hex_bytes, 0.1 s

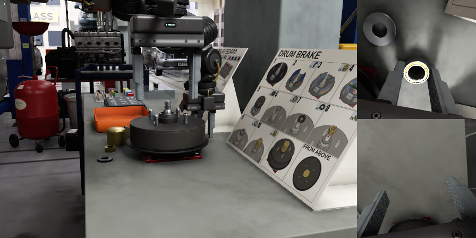R -19 77 575, 0 100 0, -96 0 -26, 80. L 72 253 984, 0 100 0, 97 0 26, 33. Camera 274, 0 21 98, 100 0 0

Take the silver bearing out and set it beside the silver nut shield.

80080080080080080045D80080080080080080095C
